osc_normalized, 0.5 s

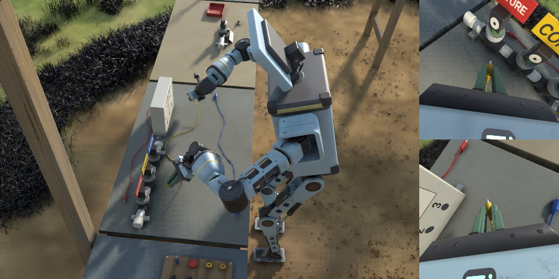R 536 -338 68, 43 -43 -80, -72 -70 -2, 12. L 549 292 103, 58 34 -74, 51 -86 1, 12. Base. Camera 287 1362 1540, 6 -69 -73, -99 -10 1

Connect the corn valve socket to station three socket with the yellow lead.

[0.011, 0.170, 0.010, 0.008, -0.018, 0.536, 1.00, -0.010, -0.169, 0.089, 0.005, -0.005, -0.369, 1.00, 0.000, 0.000, 0.000]
